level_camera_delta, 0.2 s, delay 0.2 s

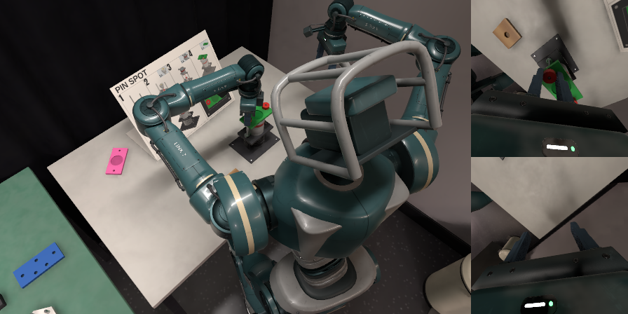R 311 740 900, -1 100 0, -26 0 97, 80. L 38 795 698, -1 100 0, 9 0 100, 25. Base. Camera 1767, 0 83 56, 100 0 0

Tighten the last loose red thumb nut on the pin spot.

R500500500 L500500500499600500475
